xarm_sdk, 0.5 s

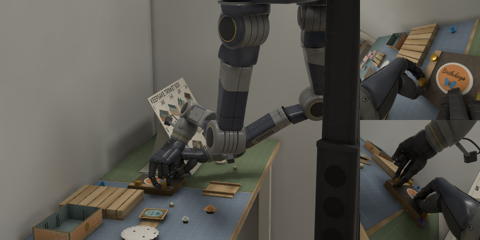R 460 40 26, 40 52 -75, 47 59 66, 0, tips 15 50 121, 25 52 126, 7 54 127, -10 41 61, -22 40 56. L 427 123 38, -1 0 -100, -29 -96 0, 21, tips 15 -28 124, 24 -64 126, 7 -65 125, -10 -40 66, -21 -39 60. Base. Camera -708 1488 678, 60 -77 -24, -79 -61 -2
right.set_servo_cartesian([459.6, 39.6, 25.6, 138.8, -0.4, 141.8])
right.set_gripper_position(0)
right.move_thumb(15.0, 49.7, 120.9)
right.move_index(24.6, 51.9, 126.2)
right.move_middle(6.9, 54.4, 126.7)
right.move_ring(-10.2, 40.9, 61.2)
right.move_little(-21.6, 40.0, 55.9)
left.set_servo_cartesian([427.0, 123.1, 37.9, -179.9, 0.3, -16.8])
left.set_gripper_position(190)
left.move_thumb(14.8, -27.8, 124.4)
left.move_index(23.8, -63.9, 125.6)
left.move_middle(6.6, -64.5, 125.5)
left.move_ring(-9.8, -40.2, 65.8)
left.move_little(-21.4, -38.6, 59.7)
base.move(0.0, 0.0, 0.0)

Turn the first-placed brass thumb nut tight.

right.set_servo_cartesian([459.0, 37.5, 16.9, 139.9, -0.2, 141.7])
right.move_thumb(15.6, 47.1, 122.1)
right.move_index(23.0, 45.3, 124.1)
right.move_middle(6.0, 46.1, 123.2)
right.move_ring(-10.3, 40.8, 61.1)
right.move_little(-21.2, 40.0, 56.1)
left.set_servo_cartesian([426.3, 124.5, 38.4, -180.1, 0.2, -69.7])
left.set_gripper_position(2)
left.move_thumb(18.3, -62.1, 109.6)
left.move_index(20.9, -46.4, 118.2)
left.move_middle(5.2, -48.8, 117.6)
left.move_ring(-9.8, -40.2, 62.8)
left.move_little(-20.5, -39.9, 56.2)
